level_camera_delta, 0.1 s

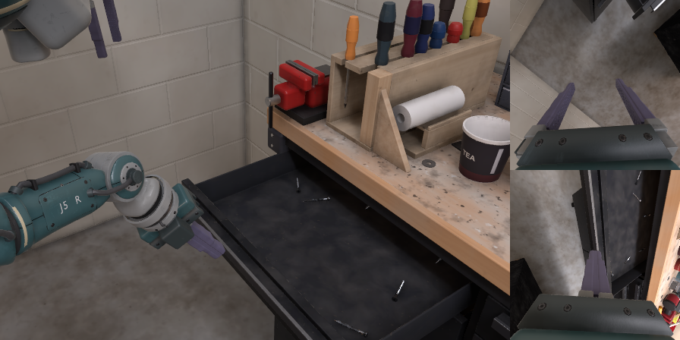R -65 536 577, 46 82 34, 79 -56 27, 0. L -299 377 1013, 8 100 -1, -10 0 -100, 80. Camera 652, 0 56 83, 100 1 0

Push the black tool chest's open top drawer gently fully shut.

R500522500500500500501 L500521500
